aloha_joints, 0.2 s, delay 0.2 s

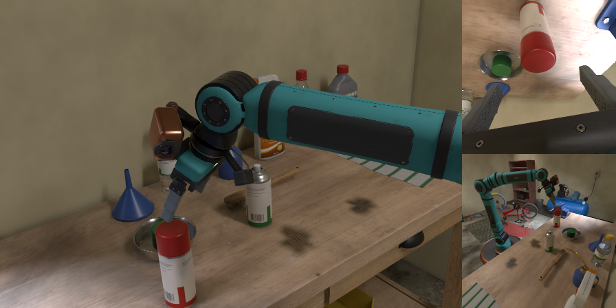R joints -27 -7 92 0 67 0, 617 284 246, 42 21 -88, -45 89 0, 100. Camera -91 660 707, 75 -51 -43, -59 -81 -6
[-0.472, -0.118, 1.607, 0.001, 1.163, -0.001, 0.91]

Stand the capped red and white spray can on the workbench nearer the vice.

done
